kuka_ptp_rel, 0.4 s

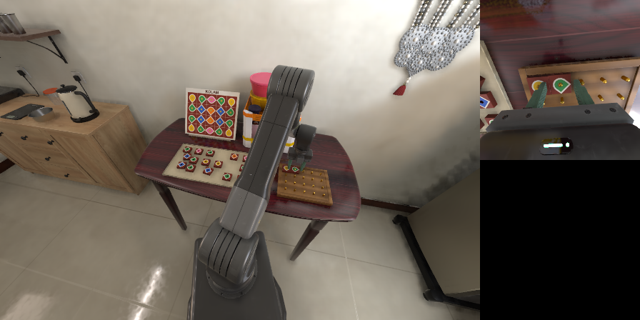R joints 34 57 75 0 48 -16, 495 -377 45, 0 0 -100, -32 -95 0, 54. Torso joints 470. Base. Camera -88 -11 733, 70 -8 -71, -11 -99 0

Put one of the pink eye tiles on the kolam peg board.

PTP_REL {A1 -2.91, A2 -3.31, A3 1.61, A4 0.03, A5 1.82, A6 7.23}
